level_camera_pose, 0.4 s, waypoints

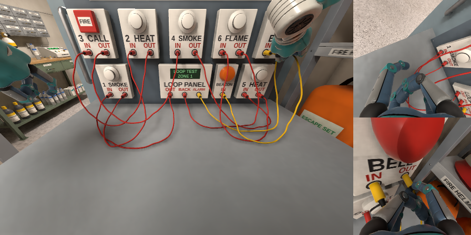R 378 24 452, 68 38 63, 54 32 -78, 0, tips 0 24 80, 8 0 124, 0 -5 96, -9 0 124. L -326 98 270, -23 78 59, -29 -63 72, 0, tips 0 -24 80, 17 0 124, 0 5 96, -17 0 124. Base. Head 0 32. Camera 246, 0 53 85, 100 0 0
R595506363568538563554532422000t500500500i500500500m500500500r500500500 L418524317477578559471437572000t500500500i500500500m500500500r500500500 B500500500 E500500

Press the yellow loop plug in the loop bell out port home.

R594506363568538563554532422000t500499504i491500495m500494489r512500494 Lt500501504m500506490
